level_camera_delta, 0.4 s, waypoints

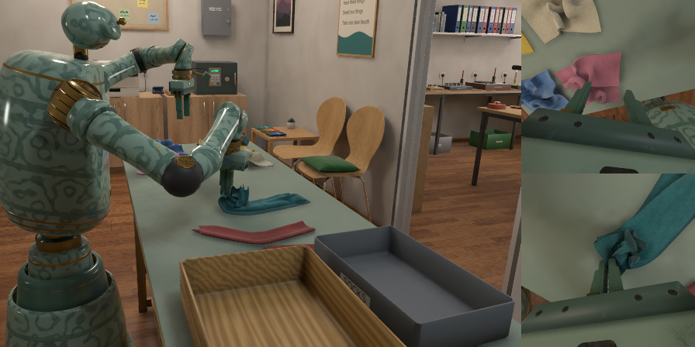R -90 416 1263, -6 100 3, 96 7 -26, 4. L -265 258 1632, 0 100 1, -20 1 -98, 60. Base. Camera 469, 1 28 96, 100 -2 0

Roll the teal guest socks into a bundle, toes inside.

R522477493501483507499 L500500500 B500500500
